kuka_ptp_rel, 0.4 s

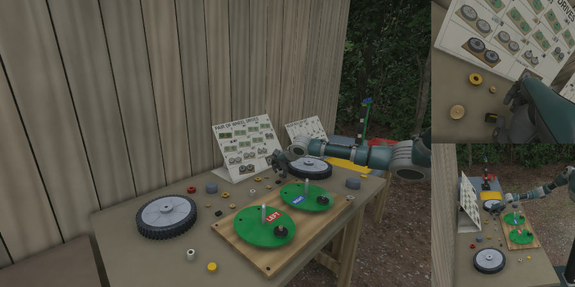R joints 25 36 -26 81 15 -57 41, 630 -315 40, 9 -3 -100, 94 -32 10, 12, tips 17 28 106, 17 66 108, 7 44 74, -10 40 66, -21 39 59. Torso joints 781. Base. Camera 75 439 501, 77 -56 -31, -60 -80 -5

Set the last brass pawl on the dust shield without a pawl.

PTP_REL {A1 -0.04, A2 0.96, A3 -1.08, A4 -1.24, A5 2.72, A6 3.15, A7 -2.78}
GRIP(9.7)
SET_thumb({thumb_x 0.0, thumb_y 2.9, thumb_z -0.5})
SET_index({index_x -0.2, index_y -3.4, index_z -0.1})
